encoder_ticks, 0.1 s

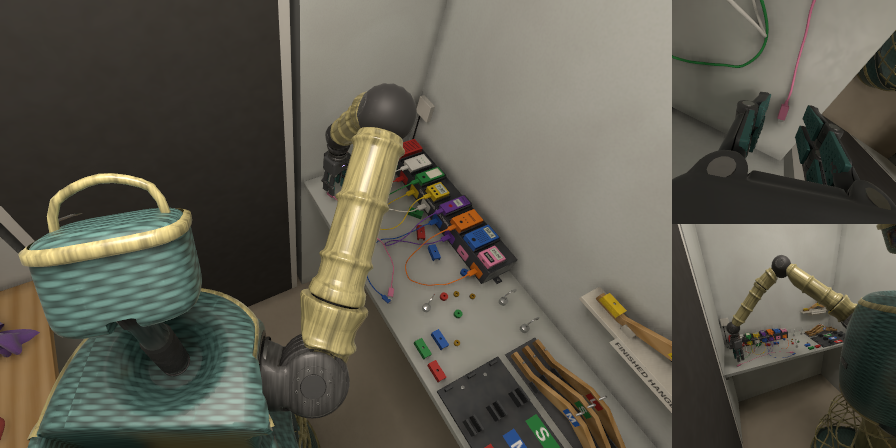R joints 128 15 8 92 -26 -39 -30, 811 -293 71, 0 0 -100, -69 73 0, 46. Torso joints 668. Base. Camera -158 -211 1180, 58 -6 -81, -2 -100 6
3502,2223,2143,3094,1754,1604,1708,46,668,0,0,2048

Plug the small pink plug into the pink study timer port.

3491,2225,2143,3092,1749,1614,1701,46,668,0,0,2048
